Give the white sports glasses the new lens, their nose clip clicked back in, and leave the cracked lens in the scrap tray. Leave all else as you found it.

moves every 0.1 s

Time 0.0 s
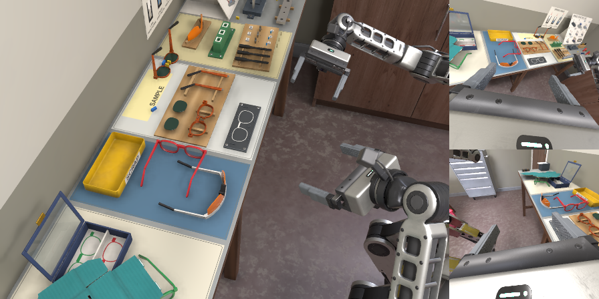C550 R560719483459531414409481537110e649727517 L547677385443548566571489569110e574703300

hold
B504500498
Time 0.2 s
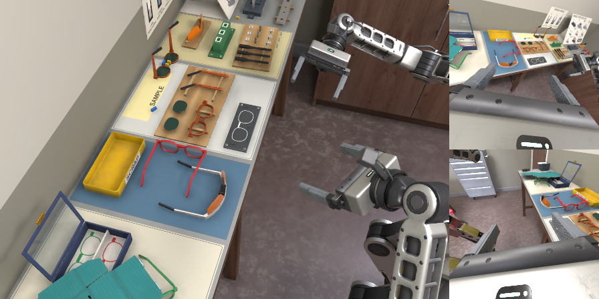C550 R560719483459531414409481537110e649727517 L547677385443548566571489569110e574703300

B513500491
B526500482
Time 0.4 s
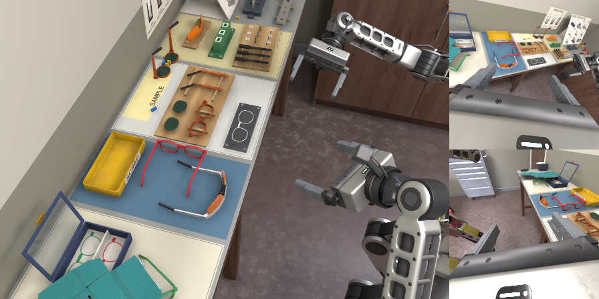C550 R560719484458531415409481538110e649727518 L545677387443548567572489569110e571703301

B538499473
R499501501 B549498467
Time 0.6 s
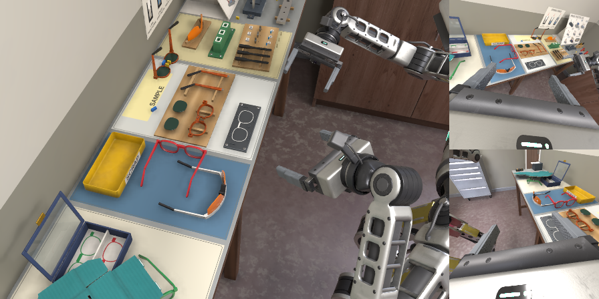C550 R556719491455531416411481541110e646727521 L538677394446548569574489566110e560703308

B557498461
L499500502 B562498458
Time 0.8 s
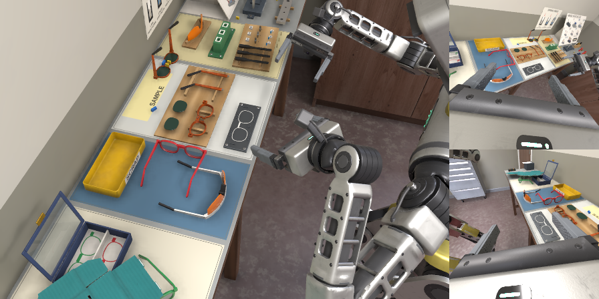C550 R550719502450531419413481546110e642727527 L527677406450548572578489562110e544703319

B564498456
R501500501 B563497456
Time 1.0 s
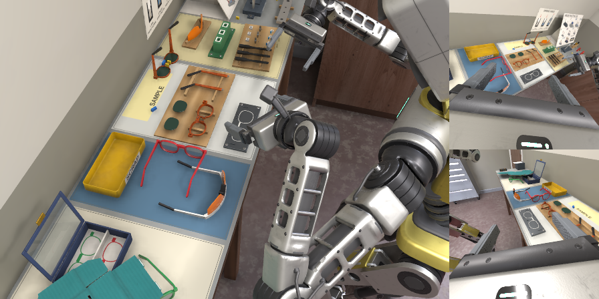C550 R543719518444531423417481553110e638727533 L512677425456548576583489555110e527703332

L500500500 B560497458
B553498463
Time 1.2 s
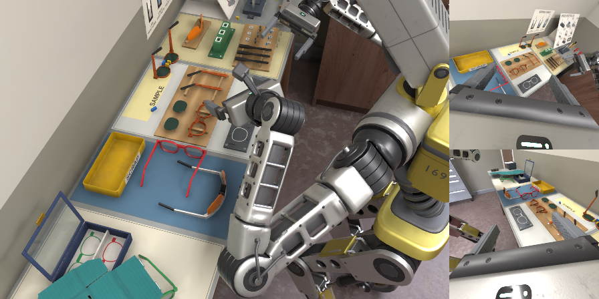C550 R540719531439531427421481558110e635727540 L502677440461548578586489550110e511703346

R500500499 B544499470
B533499477
